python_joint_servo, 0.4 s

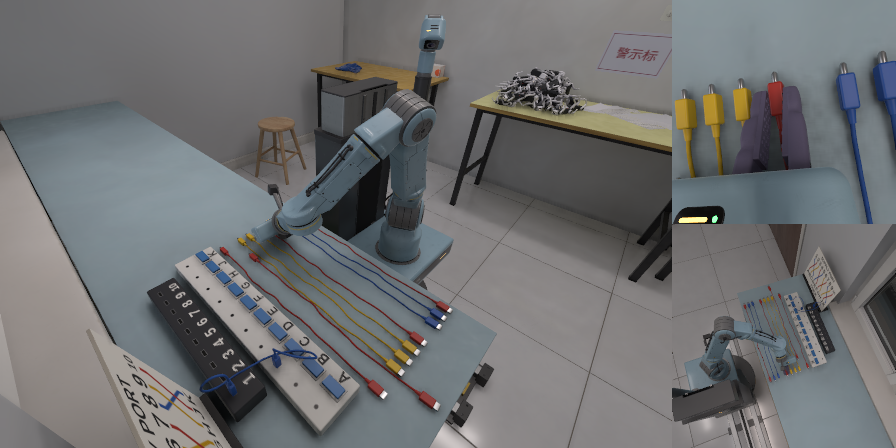R joints 64 22 -41 119 -70 54 -75, -139 -409 14, -79 -1 -61, -1 100 0, 11. Torso joints 176. Base. Camera 478 -782 555, -55 58 -60, 72 70 2
arm.servo_j([1.110, 0.387, -0.714, 2.080, -1.217, 0.946, -1.313])
arm.gripper.move(0.011)
torso.move(0.176)
base.move(0.000, 0.000, 0.000)

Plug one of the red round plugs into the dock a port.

arm.servo_j([1.157, 0.350, -0.710, 2.040, -1.170, 0.951, -1.427])
arm.gripper.move(0.000)
